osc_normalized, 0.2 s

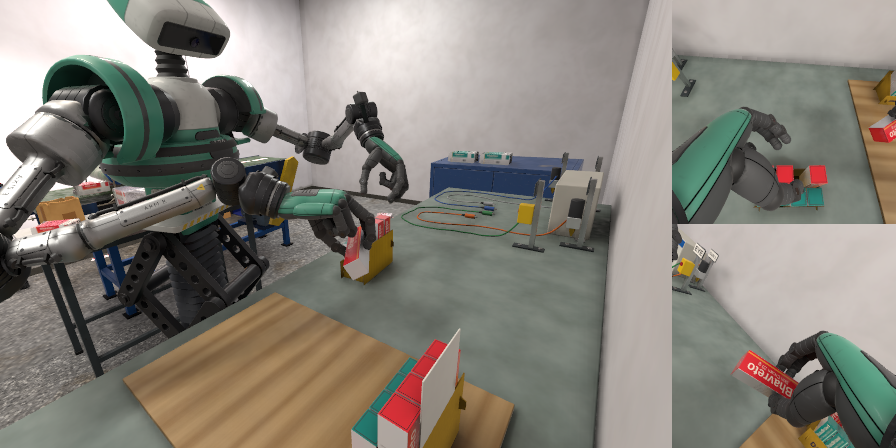R 479 -205 163, 50 11 -86, 85 12 51, 23, tips 15 28 124, 24 66 125, 6 66 125, -10 43 56, -22 42 51. L 482 26 194, -22 -56 -80, -97 7 21, 48, tips 15 -16 124, 23 -78 125, 6 -78 125, -10 -40 66, -22 -40 59. Base. Camera 591 -684 376, -27 90 -33, 96 27 -5

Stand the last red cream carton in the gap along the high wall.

[0.019, 0.307, 0.061, 0.096, -0.116, -0.257, 0.83, 0.000, 0.000, 0.000, 0.000, 0.000, 0.000, 0.000, 0.000, 0.000, 0.000, 0.000, 0.000, 0.000, 0.000, 0.000, 0.019, -0.003, 0.040, -0.321, 0.258, 0.213, 0.01, 0.000, 0.000, 0.000, 0.000, 0.000, 0.000, 0.000, 0.000, 0.000, 0.000, 0.000, 0.000, 0.005, 0.007, 0.005, 0.000, 0.000, 0.000]
